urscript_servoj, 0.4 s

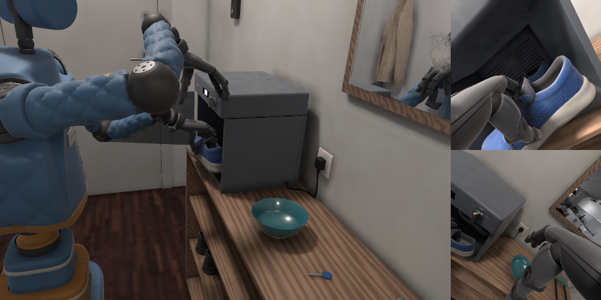R joints 111 33 -76 116 -111 98 -102, 498 -103 1181, 10 0 -99, 99 0 10, 96, tips 17 -13 122, 29 106 123, 6 107 125, -18 107 121. L joints 32 22 -34 113 -4 -77 43, 584 167 914, 35 2 -94, -93 -5 -35, 59, tips 17 -7 124, 27 -83 125, 6 -83 124, -16 -86 121. Torso joints 356. Camera 261 -1031 1429, 29 87 -39, 95 -30 5
servoj([1.9387, 0.5847, -1.3304, 2.0274, -1.9428, 1.7086, -1.7741]) # right
rq_move(0) # right
set_thumb([0.017, -0.013, 0.122]) # right
set_index([0.029, 0.106, 0.123]) # right
set_middle([0.006, 0.107, 0.125]) # right
set_ring([-0.018, 0.107, 0.121]) # right
servoj([0.5516, 0.3903, -0.6015, 1.9709, -0.0669, -1.3388, 0.7523]) # left
rq_move(98) # left
set_thumb([0.017, -0.007, 0.124]) # left
set_index([0.027, -0.083, 0.125]) # left
set_middle([0.006, -0.083, 0.124]) # left
set_ring([-0.016, -0.086, 0.121]) # left
set_torso([0.356])

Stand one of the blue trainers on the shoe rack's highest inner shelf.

servoj([1.9366, 0.5844, -1.3321, 2.0270, -1.9454, 1.7070, -1.7742]) # right
servoj([0.4050, 0.4155, -0.6846, 2.2406, -0.1621, -1.4670, 0.7875]) # left
rq_move(144) # left
set_thumb([0.019, -0.024, 0.123]) # left
set_index([0.027, -0.075, 0.125]) # left
set_middle([0.006, -0.077, 0.124]) # left
set_ring([-0.016, -0.083, 0.121]) # left
